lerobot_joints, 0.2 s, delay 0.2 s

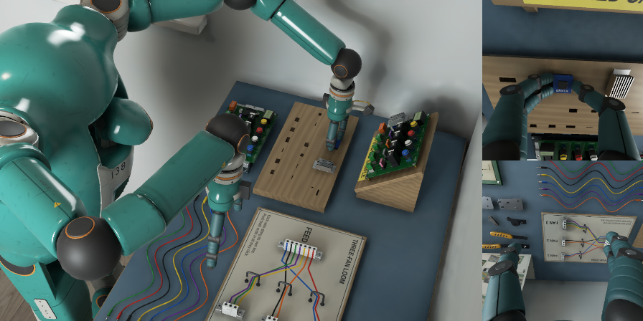R joints 93 66 -66 113 103 -95 -22, 400 -179 262, 0 0 -100, 0 100 0, 126, tips 0 -75 146, 12 74 147, -12 74 147. L joints 83 61 -99 62 107 -64 99, 545 399 35, 0 0 -100, -10 -100 0, 27, tips 0 23 146, 12 -22 146, -12 -22 146. Torso joints 488. Base. Camera 620 -1148 1357, -14 72 -68, 97 24 5
{"right_j1.pos": 93.0, "right_j2.pos": 65.8, "right_j3.pos": -65.7, "right_j4.pos": 112.5, "right_j5.pos": 103.4, "right_j6.pos": -95.1, "right_j7.pos": -21.9, "right_grip.pos": 100, "right_thumb_x.pos": 0.0, "right_thumb_y.pos": -74.9, "right_thumb_z.pos": 145.6, "right_index_x.pos": 11.5, "right_index_y.pos": 73.6, "right_index_z.pos": 146.7, "right_middle_x.pos": -11.5, "right_middle_y.pos": 73.6, "right_middle_z.pos": 146.7, "left_j1.pos": 82.6, "left_j2.pos": 60.8, "left_j3.pos": -98.9, "left_j4.pos": 62.4, "left_j5.pos": 107.5, "left_j6.pos": -63.6, "left_j7.pos": 98.8, "left_grip.pos": 22, "left_thumb_x.pos": 0.0, "left_thumb_y.pos": 22.7, "left_thumb_z.pos": 145.6, "left_index_x.pos": 11.5, "left_index_y.pos": -21.6, "left_index_z.pos": 146.4, "left_middle_x.pos": -11.5, "left_middle_y.pos": -22.0, "left_middle_z.pos": 146.4, "t1.pos": 487.8, "forward.pos": 0.0, "left.pos": 0.0, "turn_left.pos": 0.0}

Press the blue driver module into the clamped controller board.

{"right_j1.pos": 93.1, "right_j2.pos": 65.7, "right_j3.pos": -65.7, "right_j4.pos": 112.4, "right_j5.pos": 103.4, "right_j6.pos": -95.2, "right_j7.pos": -21.9, "right_grip.pos": 100, "right_thumb_x.pos": 0.0, "right_thumb_y.pos": -74.9, "right_thumb_z.pos": 145.6, "right_index_x.pos": 11.5, "right_index_y.pos": 73.6, "right_index_z.pos": 146.8, "right_middle_x.pos": -11.5, "right_middle_y.pos": 73.6, "right_middle_z.pos": 146.8, "left_j1.pos": 82.5, "left_j2.pos": 60.6, "left_j3.pos": -98.9, "left_j4.pos": 62.1, "left_j5.pos": 107.5, "left_j6.pos": -63.5, "left_j7.pos": 98.7, "left_grip.pos": 0, "left_thumb_x.pos": 0.0, "left_thumb_y.pos": -13.5, "left_thumb_z.pos": 124.5, "left_index_x.pos": 11.5, "left_index_y.pos": 7.6, "left_index_z.pos": 133.1, "left_middle_x.pos": -11.5, "left_middle_y.pos": 5.8, "left_middle_z.pos": 134.1, "t1.pos": 487.6, "forward.pos": 0.1, "left.pos": 0.0, "turn_left.pos": 0.0}
